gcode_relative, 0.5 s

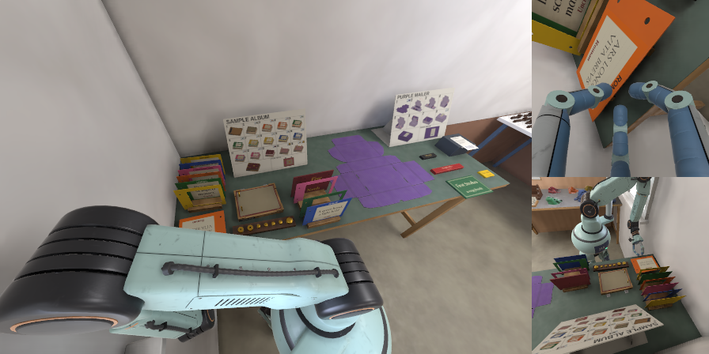R 351 182 43, 77 -34 -54, -50 22 -84, 24, tips 0 -20 147, 17 10 146, -17 10 146. Base. Head -43 50. Camera 26 157 731, 47 -45 -76, -69 -73 0

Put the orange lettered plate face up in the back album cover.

G91 G1 X-3.2 Y1.4 Z13.4 A0.0 B0.0 C0.0 S24.0
